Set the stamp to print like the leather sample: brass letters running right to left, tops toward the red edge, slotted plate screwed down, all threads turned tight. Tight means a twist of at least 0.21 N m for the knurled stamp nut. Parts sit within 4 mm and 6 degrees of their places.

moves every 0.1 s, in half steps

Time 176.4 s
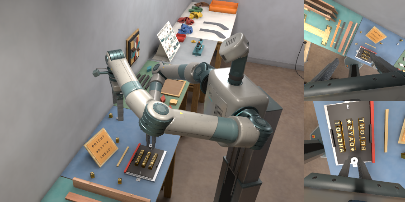C534 R505825595500600499417501555027e521733674 L463705527500600500475500597128e505658456

R506500506
R511502513
R513508515
R511512513
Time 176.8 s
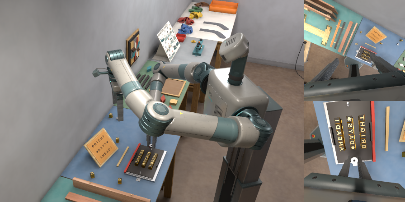C534 R506826597500600499417501555027e522732675 L463705527500600500475500597128e505658456

R508514506502500500500
R504514502
R502512498
R502512498
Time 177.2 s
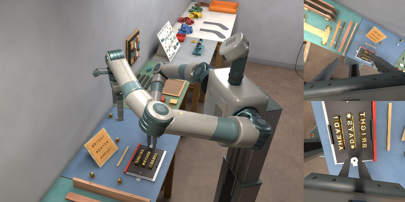C534 R506829597501600500417500555027e523733675 L463705527500600500475500597128e505658456

R504510498
R504510500500504500500
R502506498500530502500
R502502498500564500500
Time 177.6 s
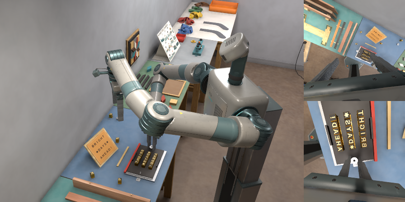C534 R506830597500600500422500562027e523734675 L463705527500600500475500597128e505658456

R502502498500602500500
R504502498500630500500
R504502498500644500500
R504502498500650500500
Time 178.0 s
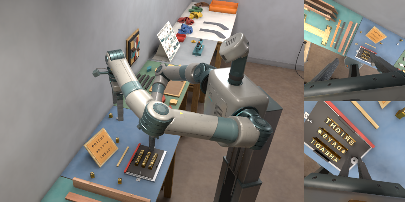C534 R506831598500600500473500596027e526737675 L463705527500600500475500597128e505658456

R504502496500652500500
R504502496500654500500
R504502496500654500500
R504502496500652500500
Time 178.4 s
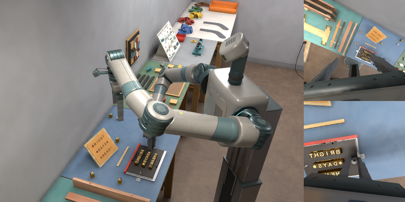C534 R506831598500600501567499574027e531741675 L463705527500600500475500597128e505658456

R502502496500652500500
R502502494500652500500
R502502494500652502500
R502502494500652502500e535534492
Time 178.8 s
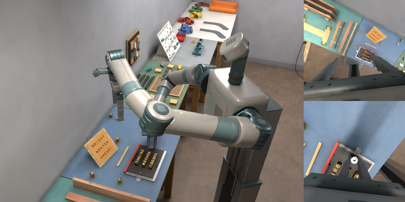C534 R506831597500600501600500495026e537747674 L463705527500600500475500597128e505658456

R502502498500652502500
R502500498500654500500
R502500498500654500500
R502500498500652500500
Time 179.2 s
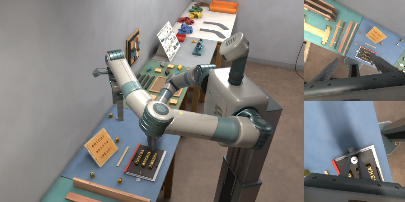C534 R506831598501600500558500419025e543753673 L463705527500600500475500597128e505658456

R502500496500652502500
R502500496500652500500
R502500496500652500500
R502500496500652500500
